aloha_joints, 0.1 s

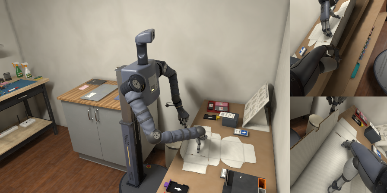R joints 35 20 -59 78 72 -61 -61, 453 -7 803, 1 2 -100, -12 99 1, 96, tips 12 -28 113, 21 120 115, 3 124 113, -13 122 111, -28 118 92. L joints -5 65 -56 131 0 -41 47, 269 185 832, 0 -1 -100, -82 57 0, 0, tips 33 -78 95, 29 -110 121, 5 -40 64, -9 -38 59, -22 -37 55. Torso joints 798. Base. Camera 730 -1289 1789, -43 81 -41, 89 44 -7
[-0.090, 1.135, -0.979, 2.291, -0.003, -0.719, 0.812, 0.00, 0.033, -0.078, 0.095, 0.029, -0.110, 0.121, 0.005, -0.040, 0.064, -0.009, -0.038, 0.059, -0.022, -0.037, 0.055, 0.610, 0.356, -1.036, 1.367, 1.261, -1.070, -1.067, 1.00, 0.012, -0.028, 0.113, 0.021, 0.120, 0.115, 0.003, 0.124, 0.113, -0.013, 0.122, 0.111, -0.028, 0.118, 0.092, 0.798, 0.000, 0.000, 0.000]

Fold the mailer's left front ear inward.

[-0.078, 1.134, -0.981, 2.284, 0.014, -0.717, 0.804, 0.00, 0.033, -0.078, 0.095, 0.029, -0.111, 0.121, 0.005, -0.040, 0.064, -0.009, -0.038, 0.058, -0.022, -0.037, 0.055, 0.601, 0.345, -1.046, 1.323, 1.261, -1.064, -1.088, 1.00, 0.015, -0.023, 0.116, 0.021, 0.118, 0.116, 0.004, 0.120, 0.116, -0.013, 0.122, 0.111, -0.028, 0.119, 0.091, 0.796, 0.000, 0.000, 0.000]
